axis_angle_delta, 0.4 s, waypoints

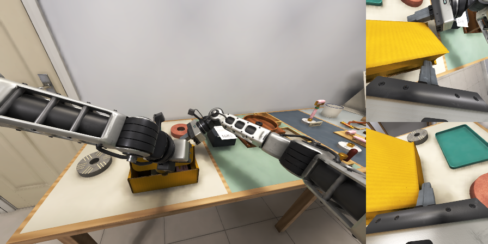R 562 -67 67, 3 81 -59, 100 -3 0, 0. L 405 -58 133, 43 -44 -79, -41 -87 26, 0. Base. Camera 129 -15 430, 85 -15 -50, -17 -99 0

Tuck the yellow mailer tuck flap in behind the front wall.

right position: 0.0 0.0 0.0; rotation: 0.15 0.44 -0.89 0.3; gripper: 0.4
left position: -0.1 0.0 -1.7; rotation: 0.46 -0.22 0.86 0.3
base: 0.0 0.0 0.0
